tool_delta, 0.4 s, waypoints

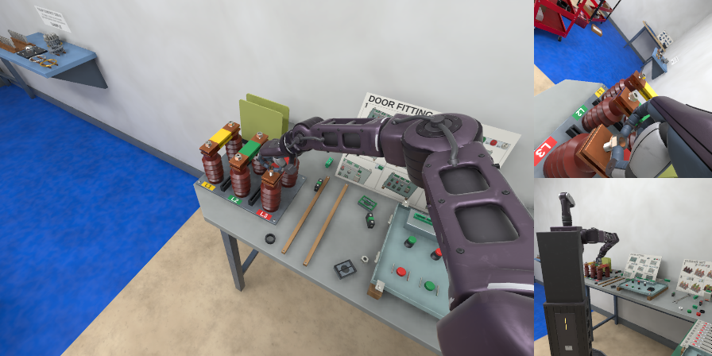R 12 539 505, 3 99 11, -86 -3 52, 6, tips 16 25 91, 16 50 92, 6 38 53, -8 36 47, -18 35 42. Base. Head -9 49. Camera 717, 0 75 66, 100 0 0

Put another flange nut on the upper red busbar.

R501499506500500500494t500506498i501493496m500500501r500500500l500500500
